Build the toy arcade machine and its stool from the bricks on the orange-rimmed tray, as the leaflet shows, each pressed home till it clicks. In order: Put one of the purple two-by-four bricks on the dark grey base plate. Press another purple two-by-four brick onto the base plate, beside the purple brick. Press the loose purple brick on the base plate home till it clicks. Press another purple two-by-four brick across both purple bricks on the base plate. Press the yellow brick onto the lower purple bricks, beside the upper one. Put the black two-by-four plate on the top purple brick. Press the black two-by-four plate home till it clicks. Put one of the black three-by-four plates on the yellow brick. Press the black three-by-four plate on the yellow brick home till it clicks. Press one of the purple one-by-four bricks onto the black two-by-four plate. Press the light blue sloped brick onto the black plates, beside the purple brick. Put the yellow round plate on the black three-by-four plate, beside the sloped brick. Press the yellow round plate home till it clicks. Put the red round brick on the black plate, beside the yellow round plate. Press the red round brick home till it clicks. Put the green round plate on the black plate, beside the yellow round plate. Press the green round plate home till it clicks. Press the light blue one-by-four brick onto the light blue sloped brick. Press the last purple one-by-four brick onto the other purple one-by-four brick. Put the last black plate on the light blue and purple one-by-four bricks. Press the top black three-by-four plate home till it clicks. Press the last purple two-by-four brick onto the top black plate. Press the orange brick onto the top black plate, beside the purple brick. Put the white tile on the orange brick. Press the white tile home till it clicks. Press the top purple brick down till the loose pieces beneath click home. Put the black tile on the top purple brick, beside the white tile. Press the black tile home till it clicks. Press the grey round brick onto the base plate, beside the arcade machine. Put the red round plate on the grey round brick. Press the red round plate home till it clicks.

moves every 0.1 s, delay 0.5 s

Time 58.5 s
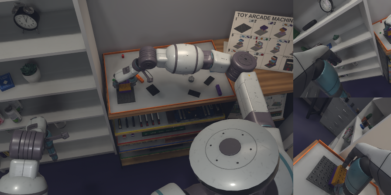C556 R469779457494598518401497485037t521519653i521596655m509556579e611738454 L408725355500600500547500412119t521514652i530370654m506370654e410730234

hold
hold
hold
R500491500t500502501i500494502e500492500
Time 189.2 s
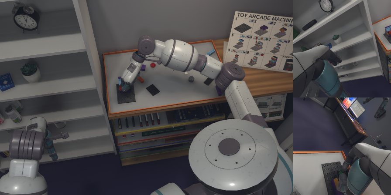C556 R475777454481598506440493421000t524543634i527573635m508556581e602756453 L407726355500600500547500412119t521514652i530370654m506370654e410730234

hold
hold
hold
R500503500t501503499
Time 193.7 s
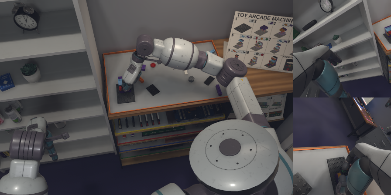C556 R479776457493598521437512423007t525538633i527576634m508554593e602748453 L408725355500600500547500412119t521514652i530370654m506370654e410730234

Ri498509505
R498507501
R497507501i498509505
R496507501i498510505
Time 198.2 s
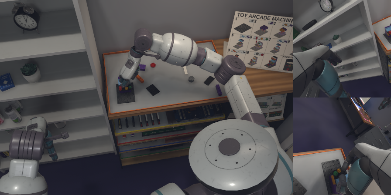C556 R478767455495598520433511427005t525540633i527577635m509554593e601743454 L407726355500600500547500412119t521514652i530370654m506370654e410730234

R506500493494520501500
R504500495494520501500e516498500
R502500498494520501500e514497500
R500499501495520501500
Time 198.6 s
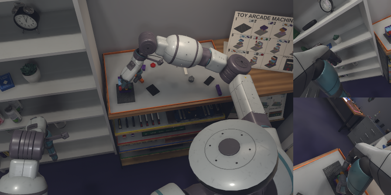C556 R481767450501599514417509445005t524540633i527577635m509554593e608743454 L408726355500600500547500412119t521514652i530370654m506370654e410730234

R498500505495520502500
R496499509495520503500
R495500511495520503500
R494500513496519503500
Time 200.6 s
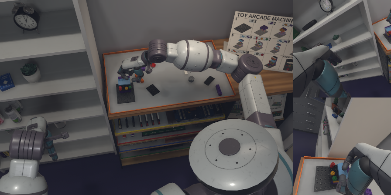C556 R478767457492599491407496535005t524540633i527577635m509554593e619742454 L407726355500600500547500412119t521514652i530370654m506370654e410730234

R500510500e502502500
R500507500
R500503500
hold
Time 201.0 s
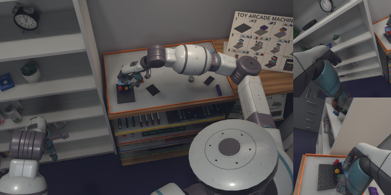C556 R477775455492599491407496536005t525540633i527577635m509554593e619747454 L407726355500600500547500412119t521514652i530370654m506370654e410730234

hold
Ri500499500
hold
Rt500503500i500497500
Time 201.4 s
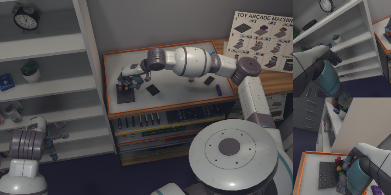C556 R477778455492599491407496536005t525540633i527577635m509554593e619747454 L407726355500600500547500412119t521514652i530370654m506370654e410730234

Rt499505500i500496501
Rt500505500i501496501
Rt500504500i501495500
Rt500499499i500499499
Rt500501498i500497498m500500498
Rt500502498m500499496
Rt501503499
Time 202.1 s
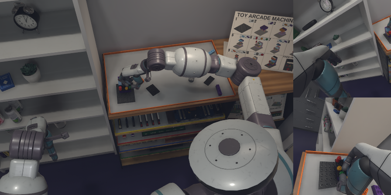C556 R477778455492599491407496536000t524543634i527573636m509554593e619747454 L407726355500600500547500412119t521514652i530370654m506370654e410730234

Rm500500496
Rm500500496
Rm500500496
Rm500500496
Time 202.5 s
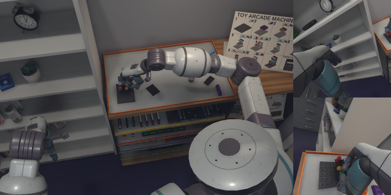C556 R477778455492599491407496536000t524543633i527572635m509554591e619747454 L407726355500600500547500412119t521514652i530370654m506370654e410730234

hold
R500499500
R501492499m500501498
R503485496501501499500
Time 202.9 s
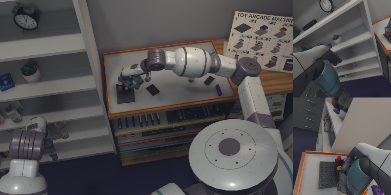C556 R477778455492599491407496536000t524543633i527572635m509554586e619747454 L407726355500600500547500412119t521514652i530370654m506370654e410730234

R513486484503505498500
R524494470505510498500
R533502460507514497500e519489499
R536507458507515496500e514488499
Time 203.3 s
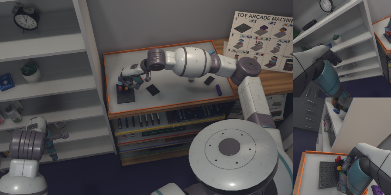C556 R477778455492599490407496536000t524543633i527572635m509554583e619747454 L407726355500600500547500412119t521514652i530370654m506370654e410730234

R532511463507516494500e503489500
R526513474507517493500e493491501
R516512490507517492500
R507512506507516492500
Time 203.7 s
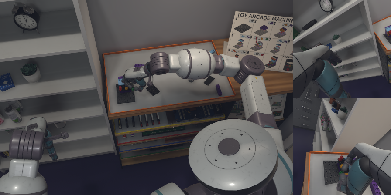C556 R485775445494600497412496547000t524543633i527572635m509555582e624743454 L407726355500600500547500412119t521514652i530370654m506370654e410730234

R498512520506515492500
R492511529505513493500
R489510532505512493500e476495501
R489511531504511494500e477495500
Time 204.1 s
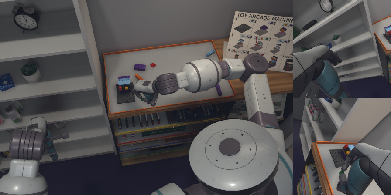C556 R496779434502600507425497566000t525543633i527572635m509555582e624740454 L408726355500600500547500412119t521514652i530370654m506370654e410730234

R490511527504509495500
R492512523503507496500
R495513515502505497500
R497513509
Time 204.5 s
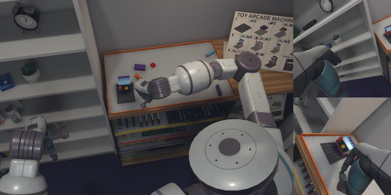C556 R495784444513598512438498579000t525543633i527572635m509555582e615739454 L407726355500600500547500412119t521514652i530370654m506370654e410730234

R498511504501501500500
R499508501
hold
R500501500
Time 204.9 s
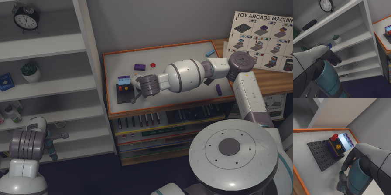C556 R492788454520597514447499585000t525543633i527572635m509555582e608739454 L407726355500600500547500412119t521514652i530370654m506370654e410730234

hold
hold
Rt500502499i500499500
Rt500501500i500499500
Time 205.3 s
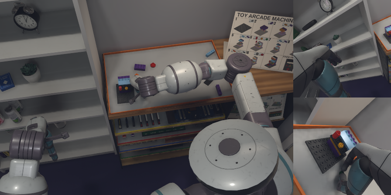C556 R492792455521597514448498585000t524543633i527572635m509555582e607741454 L408726355500600500547500412119t521514652i530370654m506370654e410730234

Rt500499500i500501500
hold
Rt500498500i500502500
Rt500496500i499504500m500500504
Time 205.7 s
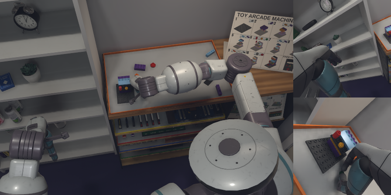C556 R492792455520597514448498585000t524543633i527572635m509555582e607741454 L407726355500600500547500412119t521514652i530370654m506370654e410730234

Ri499504500m500500507
Rm500500507
Rm500500506
Rm500500504
R500496500
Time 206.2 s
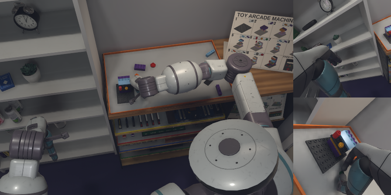C556 R492792455520597514448498585002t524542633i527574635m509555582e607741454 L407726355500600500547500412119t521514652i530370654m506370654e410730234

R500488500m500500502
R500481500500503501500e499488500
R501477500499507503500
R503479500498511505500t500501500
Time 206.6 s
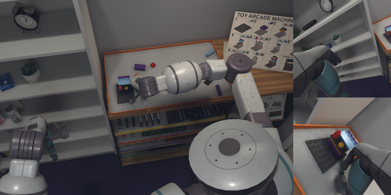C556 R492792455520597514448498585007t524538633i526577635m509554590e607741454 L407726355500600500547500412119t521514652i530370654m506370654e410730234

R504483501498514507500
R504486501499516508500t500501500
R504488500499516508500
R503489499499515508500e499494500
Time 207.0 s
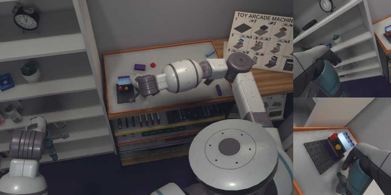C556 R492786455520597514450498587007t524538633i526577635m509554593e607738454 L407726355500600500547500412119t521514652i530370654m506370654e410730234

R503490500500515507500e500484500
R503491500501513506500e499478499
R502492500501510505500e500482499
R502495500500508504500e499487499
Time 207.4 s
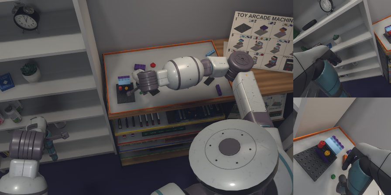C556 R493780455512599509468496595006t524539633i526577635m509554593e607738454 L408726355500600500547500412119t521514652i530370654m506370654e410730234

R501497500500506503500e499487499
R501498500
R500498500
hold
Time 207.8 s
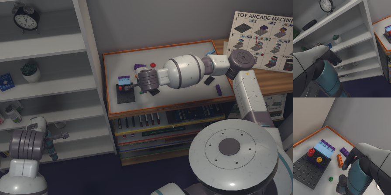C556 R494776454503600507487493599006t524539633i526577635m509554593e608732454 L407725355500600500547500412119t521514652i530370654m506370654e410730234

hold
hold
R498508499
R497517499
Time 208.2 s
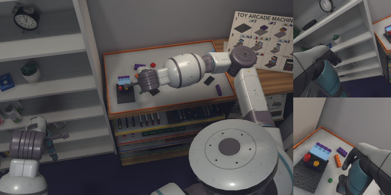C556 R494775454500600508494493600006t524539633i526577635m509554593e608728454 L407726355500600500547500412119t521514652i530370654m506370654e410730234

R495525499e497511501
R495527500500501501500e495510500
R497526499
R499524499
R500520499
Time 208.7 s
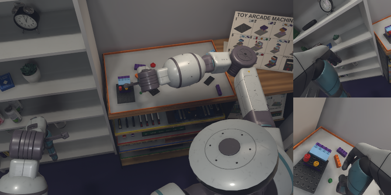C556 R494776454500600507494493600006t524539633i526577635m509554593e607730454 L408726355500600500547500412119t521514652i530370654m506370654e410730234

R500516500
R500511500
R500508500
hold
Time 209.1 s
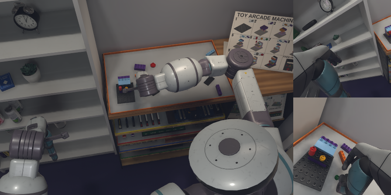C556 R492786454500600507495493600006t524539633i526577635m509554593e606735454 L407726355500600500547500412119t521514652i530370654m506370654e410730234

hold
hold
Rt500500501i500498500
Rt500504500i501495500
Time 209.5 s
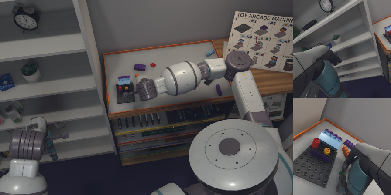C556 R492793454500600507495493600006t524539633i526577635m509554593e606738454 L407726355500600500547500412119t521514652i530370654m506370654e410730234

hold
Rt500504500i501495500
Rt500499500i500499500
R500501501t500501499i500498499m500500498
Rt500502499i500497498m500499496
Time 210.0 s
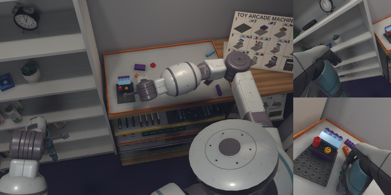C556 R492793454499600507495493600004t524540633i526576635m509554593e606738454 L408726355500600500547500412119t521514652i530370654m506370654e410730234

R500500500t500503499
R500500500m500500496
Rm500500496
Rm500500496
Rt501503499m500500496
hold
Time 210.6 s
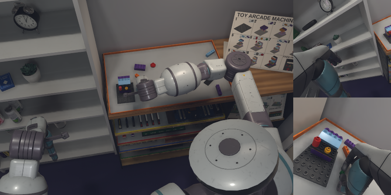C556 R492793454499600507495493600001t524542633i527572635m509554590e606738454 L407726355500600500547500412119t521514652i530370654m506370654e410730234

Rm500500497
R500498500
R500495500m500501498
R500492500
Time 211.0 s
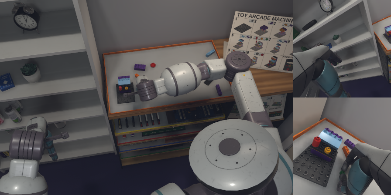C556 R492793454499600507495493600001t524542633i527572635m509554585e606738454 L407726355500600500547500412119t521514652i530370654m506370654e410730234

R500491500t500502500i500498500
R499490500t500501500m500500502
R499490500500501500500m500500503
R496489500500503500500t500502499e493486499
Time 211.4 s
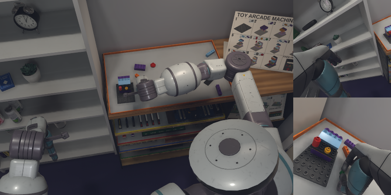C556 R492792454499600507495493600000t524543633i527572635m509554582e606738454 L407726355500600500547500412119t521514652i530370654m506370654e410730234

R492487499500507500500m500500502e483476497
R486483498500511500500e474468495
R482481497500515499500e464468492
R480481498500517499500e462468490
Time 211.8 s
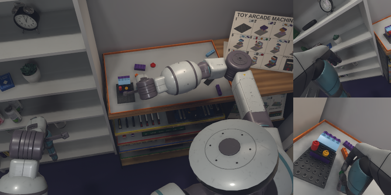C556 R492788454499600507495493600000t524543633i527572635m509555582e605736454 L408726355500600500547500412119t521514652i530370654m506370654e410730234

R479482497500517500500e463468488
R482484498500516500500i500497499e467468487
R485486498500513500500t500503499e471469486
R488489499500510500500m500500499e479474488
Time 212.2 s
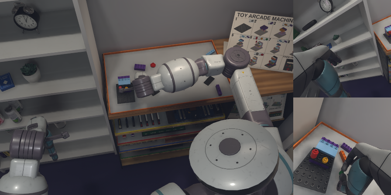C556 R488783454500600507507493600000t524543633i527572636m509555585e596725453 L408726355500600500547500412119t521514652i530370654m506370654e410730234

R491492499500507500500t500504499i501496498m500500498e484480490
R496498500500504499500m500500497e490490494
R498498500e496494497
Rt500502499i500497499m500500499
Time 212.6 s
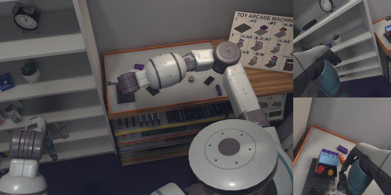C556 R481776453502600507529493595000t524543633i527572636m509555585e583713448 L407726355500600500547500412119t521514652i530370654m506370654e410730234

Rm500500502
hold
hold
R500504500500501500500e499498499
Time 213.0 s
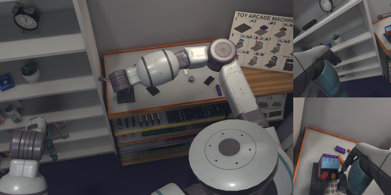C556 R478774452503600506537493592000t524543633i527572636m509555582e578707445 L407726355500600500547500412119t521514652i530370654m506370654e410730234

R500507500e498495498
R500508499e498492497
R500506499e497490496
R500506499e498490496
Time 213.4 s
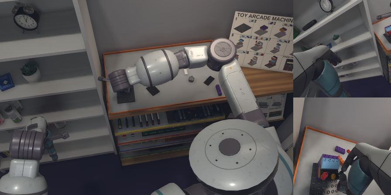C556 R478774452503600506537493593000t524543633i527571636m509555584e578707445 L407726355500600500547500412119t521514652i530370654m506370654e410730234

R499503500e498490496
R499503500e498490496
Re498490496
R500502500
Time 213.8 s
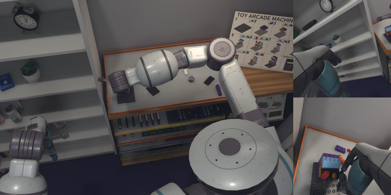C556 R478776452503600506538493592000t524543633i527571636m509555584e577705444 L407726355500600500547500412119t521514652i530370654m506370654e410730234

R500502500500500501500
hold
hold
hold
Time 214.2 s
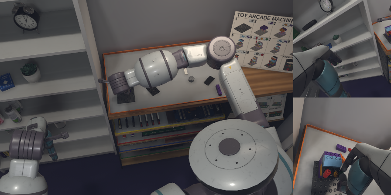C556 R478778452503600506538493592000t524543633i527571636m509555584e576701442 L407726355500600500547500412119t521514652i530370654m506370654e410730234

R500500500i501498499m500500501
Rt500501500i500499500
Rt500499500i500501500m500500499
Rm500500499
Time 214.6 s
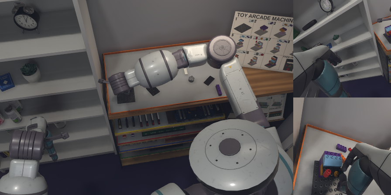C556 R478778452502600507538493592000t524543633i527571636m509555584e576700442 L408726355500600500547500412119t521514652i530370654m506370654e410730234

Rt500498500i500502500
Rt500497500i499504500m500500502
Rt500495500i499507500m500500505
Rm500500507
Rt501498500m500500506
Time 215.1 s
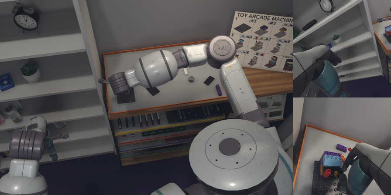C556 R478778452502600506538493592000t524542633i527572636m509555584e576700442 L407726355500600500547500412119t521514652i530370654m506370654e410730234

Rm500500504
R500499500i500500499
R500494500
R499489499498500500500m500500501
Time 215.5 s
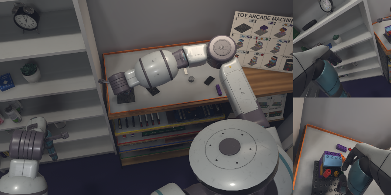C556 R478778452502600506538493592007t524539633i526577636m509555587e576700442 L407726355500600500547500412119t521514652i530370654m506370654e410730234

R498489497495500502500
R496494494492500503500
R496498494491500503500
R496500494492500503500
